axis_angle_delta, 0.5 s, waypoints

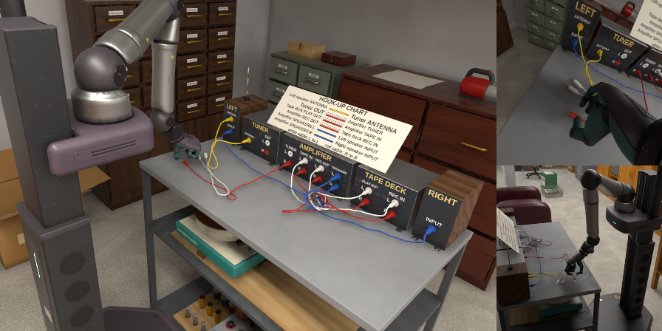R 431 178 26, 5 25 -97, 98 -19 0, 11, tips 18 28 106, 18 65 108, 7 44 74, -10 40 66, -22 39 60. Base. Camera -348 -902 697, 64 62 -46, 72 -69 6

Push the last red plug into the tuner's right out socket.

position: 0.0 0.1 -3.3; rotation: 0.42 -0.89 -0.18 0.1; thumb: 0.0 0.0 0.0; index: 0.0 0.0 0.0; middle: 0.0 0.0 0.0; ring: 0.0 0.0 -0.1; little: 0.0 0.0 0.0
base: 0.0 0.0 0.0
